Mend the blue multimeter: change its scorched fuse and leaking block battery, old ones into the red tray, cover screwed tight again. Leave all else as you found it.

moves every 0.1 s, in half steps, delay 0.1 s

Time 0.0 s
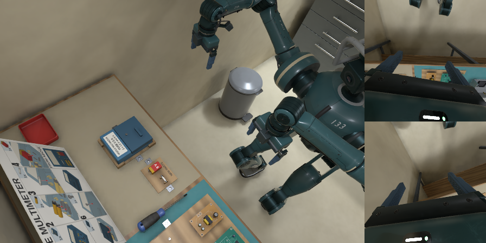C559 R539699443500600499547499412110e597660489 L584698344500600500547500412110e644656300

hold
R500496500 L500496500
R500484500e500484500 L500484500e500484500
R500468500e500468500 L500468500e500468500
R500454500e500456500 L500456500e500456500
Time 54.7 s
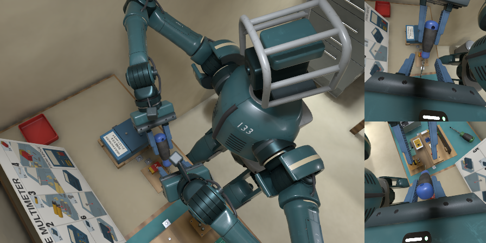C559 R505678328528576441410500457033e481640436 L509679320471571565591500541052e581656236

R504500497498504500500 L487534530
R502500500 L489524520
L494514513500500500460
L497506507500500500460
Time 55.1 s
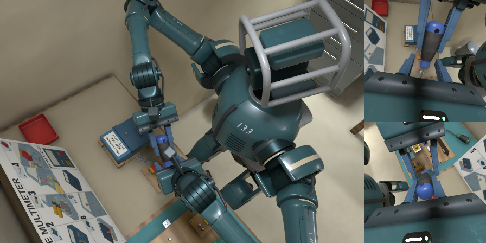C559 R505678327527575440409500459033e482640436 L506685325471571564591500541044e576656237

L498502502500500500460
L500500500500500500461
hold
hold
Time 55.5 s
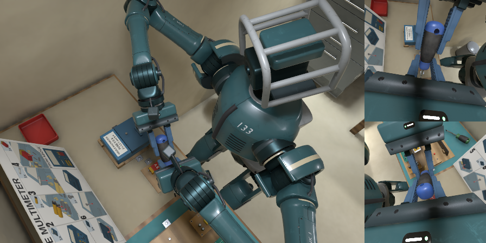C559 R505678327527575440409500459033e482640436 L507685325471571565591500541027e576656237

hold
hold
R500500502500498500517
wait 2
L500500500
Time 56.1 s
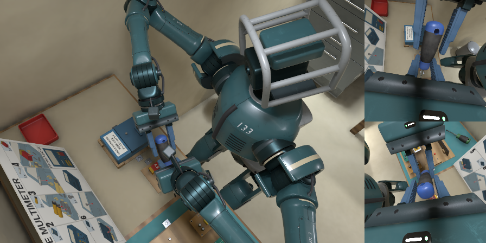C559 R505678327527575440409500459050e482640436 L506685325471571564591500541027e576656237

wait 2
R495488509
R488468524
R480448542 L500502498500496500500
R474436555 L497508496498490498500e508488501
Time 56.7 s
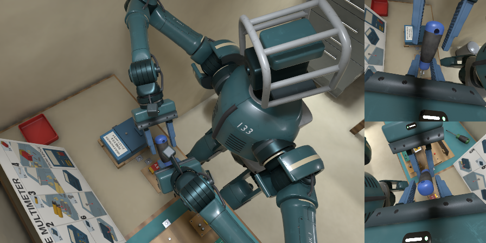C559 R503673331527575440409500459050e483641440 L506685325471571564591500541027e576656237

R472462563509498503496 L496524486489472494500
R470520567520492509500 L492544473480450487500
R466574568531488515491e503512520 L489562459475430480500
R462606569535484519500e500512512 L489572453476418473500
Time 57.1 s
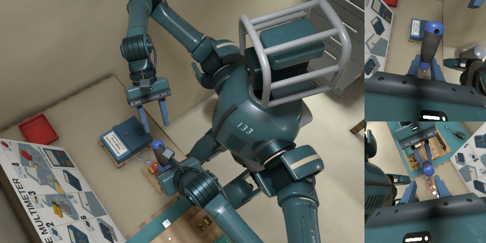C559 R497671344526581447410500456042e485643447 L505692321461578548578500563027e577649239

R460614569538484520494 L492576451479412469500
R462616569538484522500 L494576452483410466500
R460614569536484523495 L499574454488410463500e434466543
R460612569536484525500 L501574457494410460500e434480541
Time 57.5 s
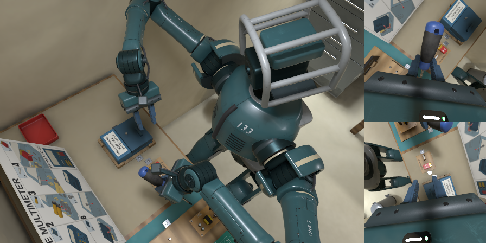C559 R488697360515596477417500444030e484647449 L504710310465594507518499598027e566640247

R464602564534486523497 L504574459500412462500e440500532
R470584553527488520500 L504574463506412461500e448520518
R478558538519492515500 L505574469511420466500e459532509
R486538525512494510500 L502578477512436474500e468538501
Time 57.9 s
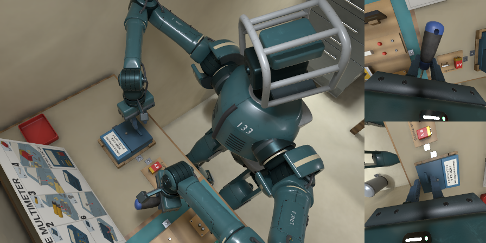C559 R481715372503600497422500437027e482650448 L504725302492600497457500590027e555643251

R492520513507498505500 L502578486510458484500
L501578494505480493500
R500502500500500502500 L502566500
L500542500
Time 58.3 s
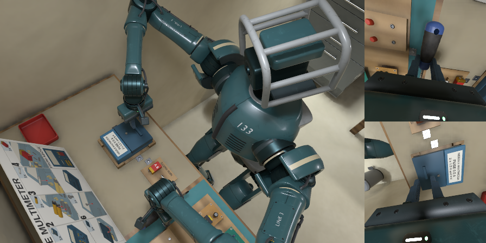C559 R480718373500600500423500437027e482650448 L505741300501600500440500580027e550651251

L498520500
L500510500
hold
hold
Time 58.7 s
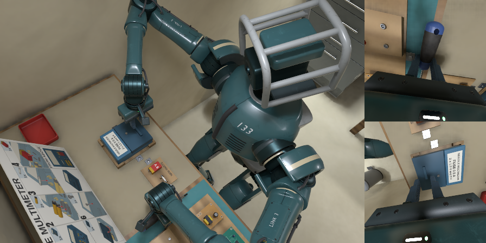C559 R480718373500600500423500436027e482650448 L505744300500600500440500580027e549653251

hold
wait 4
L500498500500500500515
hold
hold
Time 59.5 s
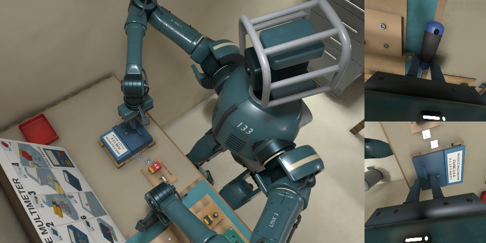C559 R480718373500600500423500436027e482650448 L505744300500600500440500580037e549653251

hold
hold
hold
R500520500500500500496 L500478500
R500540500500500500493 L500454500
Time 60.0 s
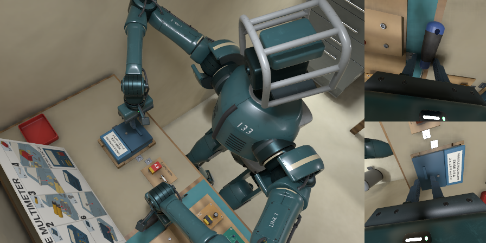C559 R480719373500600500423500437025e482651448 L505743300500600500440500580042e549652251

R500556500e490516489 L500434500
R500558500e490516487 L500424500
R500546500 L500432500
R500530500 L500444502
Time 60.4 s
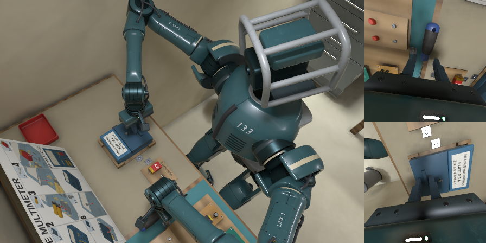C559 R480730373500600500423500436020e480654446 L505728300500600500440500580042e554646250

R500518500 L500464500
R500510500 L500478500
R500504500 L500490500
R500502500
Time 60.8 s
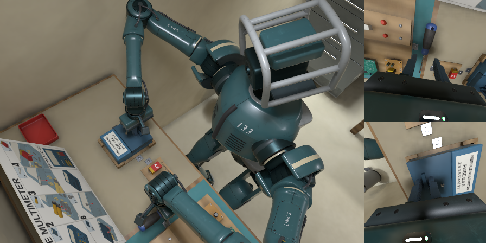C559 R480733373500600500423500436020e479655445 L505723300500600500440500580042e556643250

hold
R500502500500500498480
hold
hold
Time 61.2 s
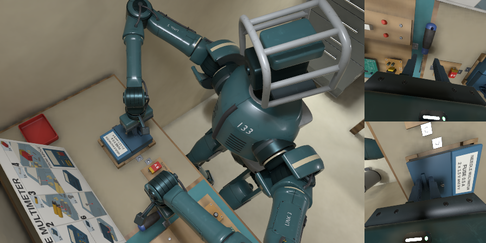C559 R480733373500600500423500436009e479655446 L505723300500600500440500580042e556643250

hold
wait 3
R500498500
R500494500
R500492500
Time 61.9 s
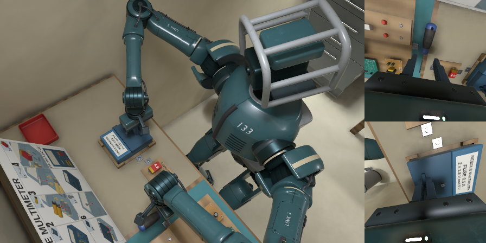C559 R480732373501600500423500436008e479655446 L505723300500600500440500580042e556644250

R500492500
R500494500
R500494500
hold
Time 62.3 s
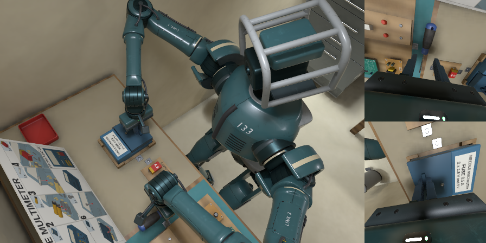C559 R480731373501600500423500436008e480655446 L505723300500600500440500580042e556644250

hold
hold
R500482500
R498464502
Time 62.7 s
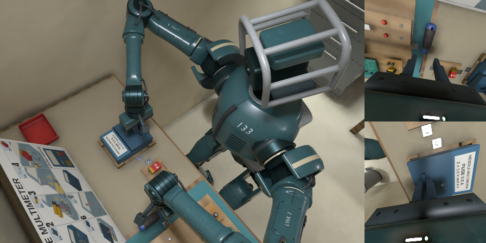C559 R480728373501600500423500436008e480654446 L505723300500600500440500580042e556644250

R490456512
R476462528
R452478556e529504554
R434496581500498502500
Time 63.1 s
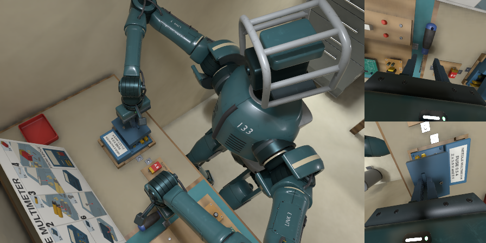C559 R475722379501600500423500436008e484653454 L505723300500600500440500580042e556644250

R424506595
R424510595
R433516586
R443528572
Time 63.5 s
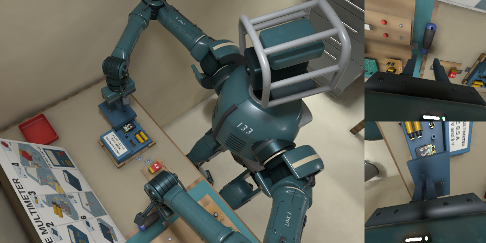C559 R459725400500600499423500436008e492661467 L505723300500600500440500580042e556644250

R463554546e508518513
R485574519e496520501
R497562505e493520497
R500540500e496518499
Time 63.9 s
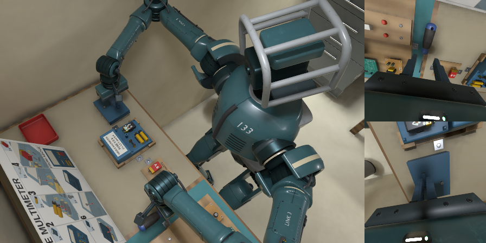C559 R455736405500600500423500436008e492665468 L505723300500600500440500580042e556643250

R500518500500502500500
R502512500500502500512
hold
hold
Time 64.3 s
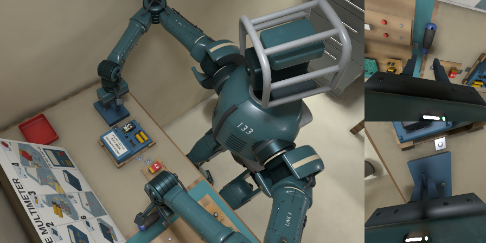C559 R455739405500600500423500436020e492666468 L505723300500600500440500580042e556644250

hold
hold
hold
R500472500 L481500523495520509495e479488520
R500444498500500498500 L459502549489542520487
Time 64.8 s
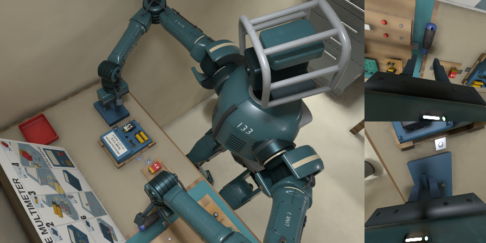C559 R455739405500600500423500436020e492666469 L504723300499600500441500581042e555643252

R506430485493500495500 L443502576486562528500
R513436468488500490500 L433502590487572534490
R528456433476500479500 L429500598492578540500
R541482402465500469500 L427500603497580543492e458508539
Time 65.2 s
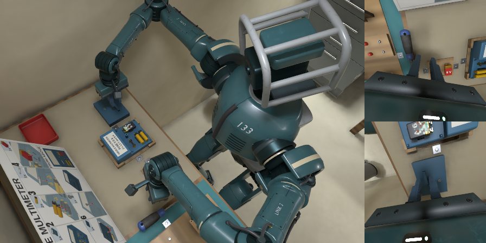C559 R458725398507599491423500436020e492663468 L490723319473596497490500600021e543642262

R549500385458500464500 L428500607505580542500e464518530
R549502385456500464500 L430498608511580541495e469530519
R541500400461500470500 L432498610516580540500e469546509
R531498424470500476500 L438498607520578537494e469552509
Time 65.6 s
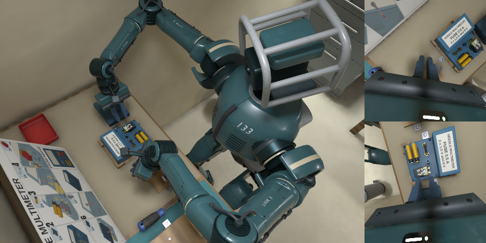C559 R467725377528590467423501436020e486665461 L478723339454586520540500592006e536647267

R519498452481500485500 L449498589519564529500
R512500474489500492500 L462496569518550522500
R504500489 L477496544514532512500
L486498525509518509500
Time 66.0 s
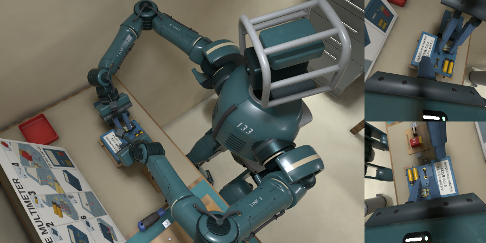C559 R471724368537582456423500436020e484667459 L468723357455572552575500566000e531656269

L493500509
L496498503502502502500
hold
hold
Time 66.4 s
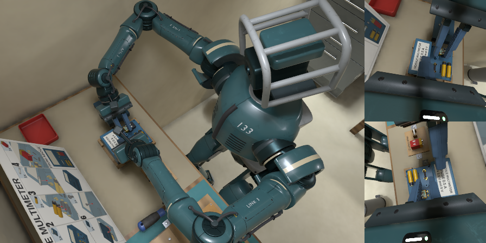C559 R471724368537582456423500436020e484667459 L467722358455570555578500563000e531657269

hold
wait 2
L502504500
hold
hold
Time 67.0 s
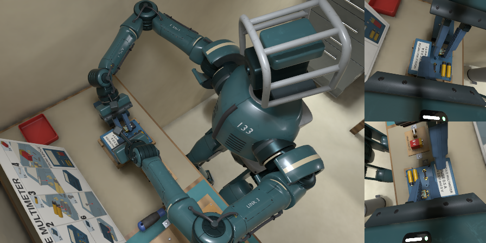C559 R471724368537582456423500436020e484667459 L467723358455570555577500563000e531657269

hold
R509516491 L500516500
R517532481500500500497 L500532502
R523544476 L498544502
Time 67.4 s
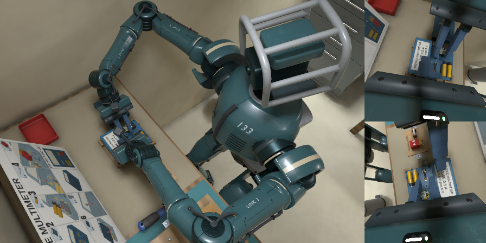C559 R473728366537582456423500436017e483668458 L467726358455570555577500563000e530659269

R521544476 L498542502e489520510
R517534481 L500532502
R510522488 L500520500498500500500
R505512495 L500514500
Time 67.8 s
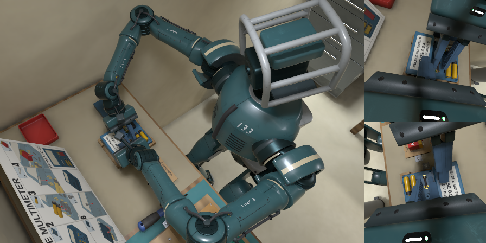C559 R476735362537582456424500436017e481670455 L467732359455570555578501563000e529662270

R502508498 L500516500
hold
hold
R498500500500500498483
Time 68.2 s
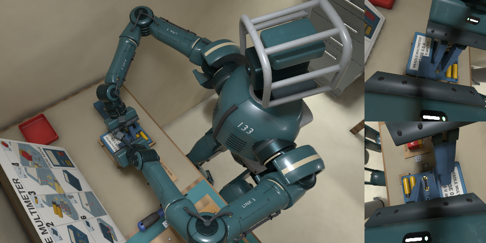C559 R477736362537582456423500436017e481670455 L467732359454570555578501563000e529663270

L502516498
hold
hold
hold
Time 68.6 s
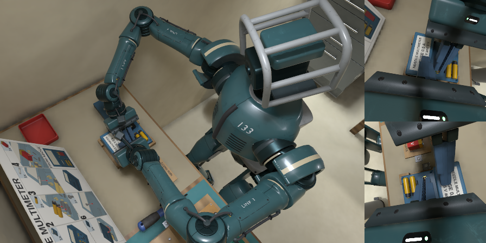C559 R476736362537582456423500436004e481671455 L467732359454570555578501563000e529663270

hold
R500496500
R500488500
R500468500
R498452500
R492440499500502500500e507470507
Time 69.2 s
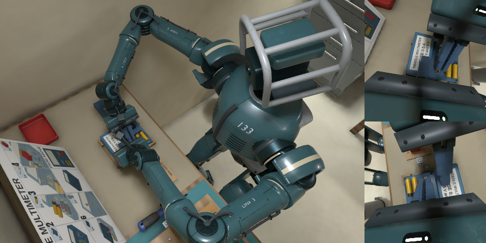C559 R477728362537582456423500436004e482669456 L467732359454570555578501563000e529663270

R480440501500510500500e510472511
R446460504500530500500
R410486510500550500500
R387504514500564500500
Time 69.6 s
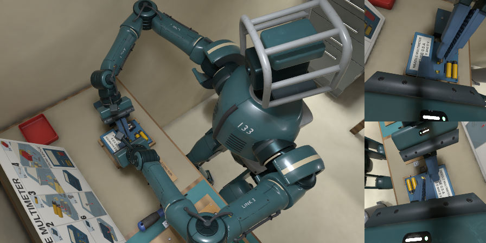C559 R463721364525582448410500457004e484665458 L467732359454570555578501563000e529663270

R377510515500570500500
R373512516500572500500e502492502
R371512518502572500500
R372512520502572500500
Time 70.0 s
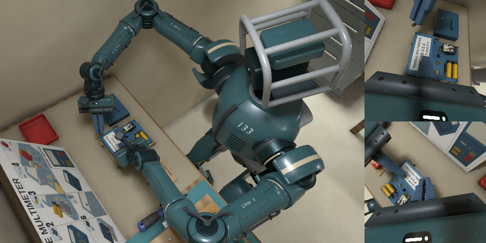C559 R438723367496582443400501507004e484664459 L467732359454570555578501563000e529663270

R374514522500572500500
R372514522500574500500
R374514524502574500500
R372512524502574502500
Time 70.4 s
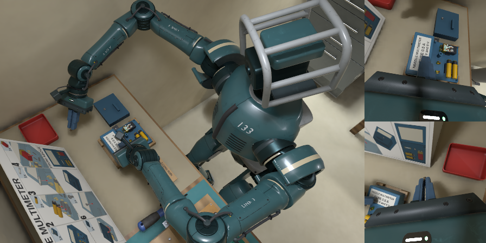C559 R415725371472582450414501551004e481663452 L467732359454570555578501563000e529663270

R375512526502572502500
R375514528502572500500
R381514527502570500500e468516416
R398514522502560502500e473528421
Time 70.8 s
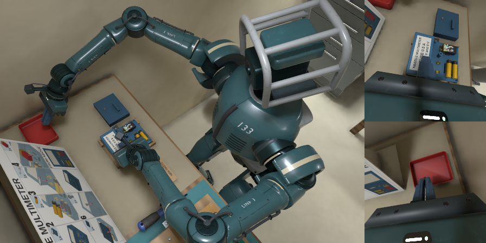C559 R387727378450582474455501589004e474663437 L467732359454570555578501563000e529663270

R424512518502548502500
R451508512500530502500
R473506506500518500500
R486504502
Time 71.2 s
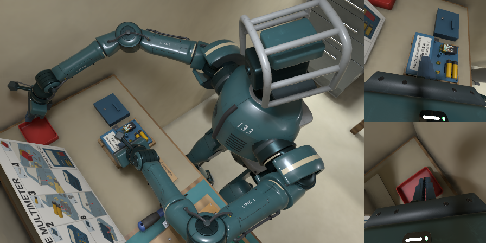C559 R378728380445582484473501596004e471667426 L467732359454570555578501563000e529663270

hold
hold
hold
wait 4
R498504500
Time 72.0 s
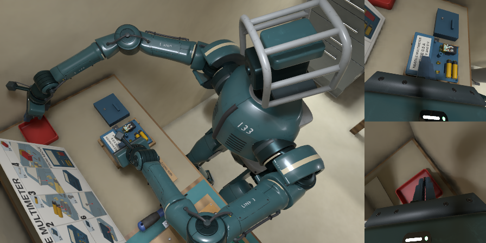C559 R377728380445582484473501596004e471667425 L467732359454570555578501563000e529663270

hold
hold
hold
R497520494
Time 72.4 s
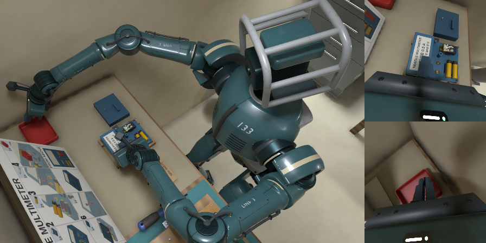C559 R377729380445582484473501596004e471667425 L467732359454570555578501563000e529663270

R496540490
R496556488
R494556491
R497544494500500502500
